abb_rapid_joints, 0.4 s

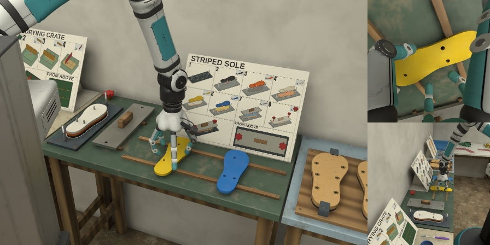R joints 49 57 103 0 20 -125, 384 -373 42, 0 0 -100, 25 97 0, 80, tips 0 -48 147, 110 -36 132, 28 39 147, -28 39 147, -113 -36 129. Torso joints 832. Base. Camera -644 -378 767, 85 -3 -52, -2 -100 1
MoveAbsJ [49.1,56.8,102.9,0.1,20.4,-124.5], vmax, fine, tool0;
g_MoveTo 80.2;
Set_thumb [0.0,-48.1,146.6];
Set_index [110.0,-35.5,131.9];
Set_middle [28.1,39.0,146.8];
Set_ring [-28.1,39.1,146.9];
Set_little [-112.8,-36.4,129.0];
Set_torso [831.7];
Set_base [0.0,0.0,0.0];

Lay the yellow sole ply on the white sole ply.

MoveAbsJ [49.1,60.1,100.9,0.1,19.1,-124.5], vmax, fine, tool0;
Set_thumb [0.0,-48.2,146.6];
Set_index [113.4,-36.6,128.4];
Set_middle [27.8,39.4,146.8];
Set_ring [-27.8,38.6,146.9];
Set_little [-112.8,-36.3,128.9];
